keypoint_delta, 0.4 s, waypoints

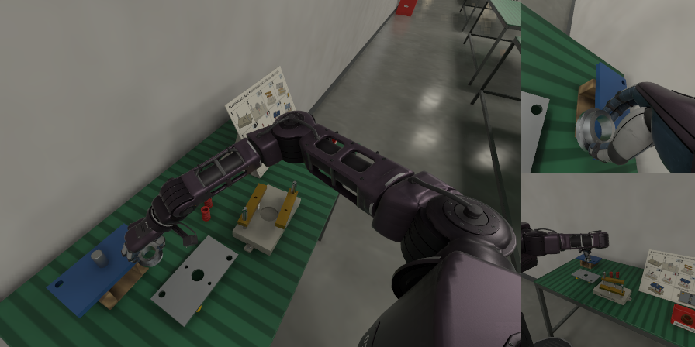R -236 567 309, -10 98 18, -88 0 -47, 38, tips 13 14 104, 20 65 105, 6 64 105, -8 36 47, -18 35 42. Base. Camera 1493, 4 69 72, 100 -5 0

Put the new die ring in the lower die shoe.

R645463595467500494508501487t502525493i498486497m500489497r500499501l501499501 B500500500
